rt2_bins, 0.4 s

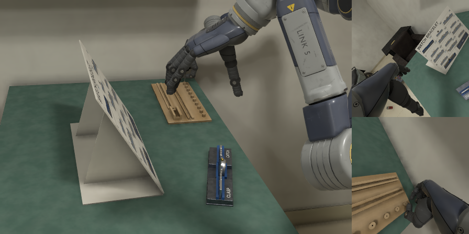R 582 -501 33, -2 -3 -100, 84 -55 0, 4, tips 18 33 107, 18 60 108, 6 44 74, -10 40 66, -21 39 60. L 437 320 342, 0 0 -100, -100 0 0, 96, tips 15 12 123, 21 -106 124, 4 -106 125, -13 -107 122, -28 -104 102. Base. Camera 370 1132 676, 13 -89 -44, -99 -16 3

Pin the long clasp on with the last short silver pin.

0 128 128 123 128 128 128 245 128 128 128 128 128 128 128 128 128 128 128 128 128 128 128 128 128 128 128 128 128 0 128 128 128 128 128 128 128 128 128 128 128 128 128 128 128 128 128 128
